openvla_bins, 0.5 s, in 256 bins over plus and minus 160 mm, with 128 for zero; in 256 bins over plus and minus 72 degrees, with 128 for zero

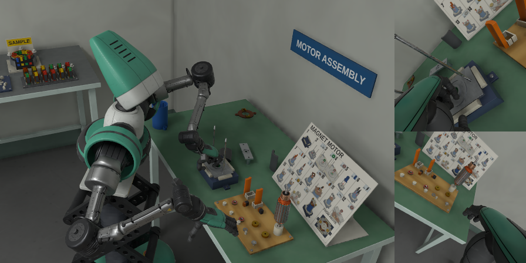R 44 325 1329, -2 84 55, 94 -17 31, 96, tips 16 -23 118, 21 116 118, 4 117 119, -12 117 116, -28 113 96. L 48 157 1790, -10 77 64, -89 22 -40, 19, tips 17 -23 106, 17 -70 108, 6 -44 74, -10 -41 66, -22 -39 59. Base. Camera 1161, 3 -84 -54

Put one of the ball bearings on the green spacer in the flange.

128 128 128 128 128 128 255 128 128 128 128 128 128 128 128 128 128 128 128 128 128 128 133 172 75 129 116 120 51 128 128 128 128 128 128 128 128 128 128 128 128 128 128 128 128 128 128
